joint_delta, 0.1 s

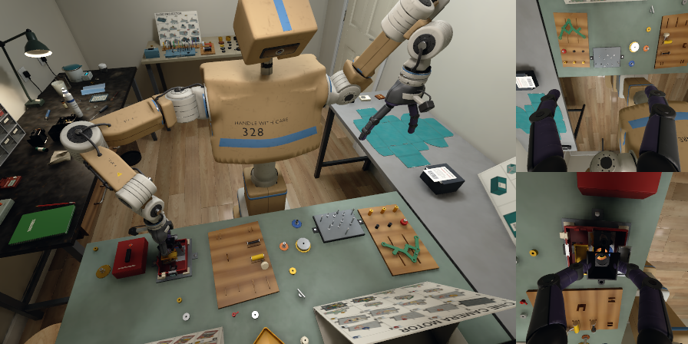R joints 96 65 -116 115 -71 -6 -43, 293 -410 97, -3 -2 -100, -100 -2 3, 33, tips 0 -24 145, 0 26 146. L joints 166 27 -130 105 -84 61 -124, 298 282 478, 0 0 -100, 0 -100 0, 126, tips 0 75 146, 0 -74 147. Torso joints 583. Base. Camera 773 -179 888, -69 13 -71, 20 98 -1

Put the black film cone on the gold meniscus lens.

R483496497492515489494486t500525489i500462482 B500500500
